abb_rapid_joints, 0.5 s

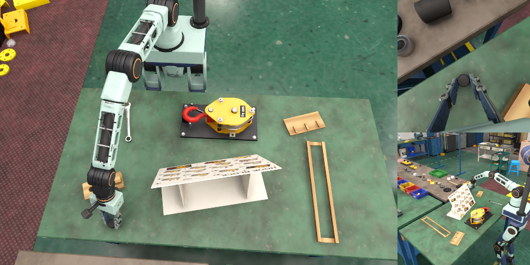R joints 10 72 1 49 -5 37 10, 791 -144 26, 36 -10 -93, -28 -96 0, 33. Torso joints 431. Base. Camera 913 221 1096, -44 -5 -90, -7 100 -2
MoveAbsJ [10.5,71.7,1.2,49.3,-5.2,37.4,9.5], vmax, fine, tool0;
g_MoveTo 32.7;
Set_torso [431.1];
Set_base [0.0,0.0,0.0];

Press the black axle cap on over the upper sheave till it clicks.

MoveAbsJ [10.5,68.6,1.3,50.4,-5.1,39.3,9.4], vmax, fine, tool0;
g_MoveTo 25.4;
Set_base [0.0,-0.1,0.0];
